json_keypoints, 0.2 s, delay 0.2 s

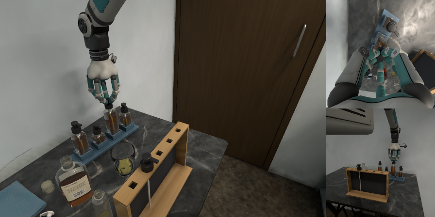R 756 5 193, 0 0 -100, -90 45 0, 17, tips 0 -16 147, 15 -5 147, 10 13 147, -10 14 147, -16 -6 146. Base. Camera 221 346 518, 53 -67 -53, -78 -62 0
{"arm": {"points": [756.2, 4.9, 313.0, 772.9, -3.1, 193.0, 739.6, 13.5, 193.0], "thumb": [0.0, -16.2, 146.6], "index": [15.3, -5.0, 146.9], "middle": [9.7, 13.4, 147.1], "ring": [-10.0, 13.8, 147.3], "little": [-16.3, -6.1, 145.9]}, "base": [0.0, 0.0, 0.000]}

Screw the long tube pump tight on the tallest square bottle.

{"arm": {"points": [756.1, 5.9, 313.2, 765.1, -0.1, 193.2, 746.7, 12.3, 193.2], "thumb": [0.0, -11.1, 143.4], "index": [6.5, -2.0, 142.0], "middle": [3.8, 5.6, 142.2], "ring": [-3.9, 5.6, 142.1], "little": [-11.0, -2.1, 142.7]}}
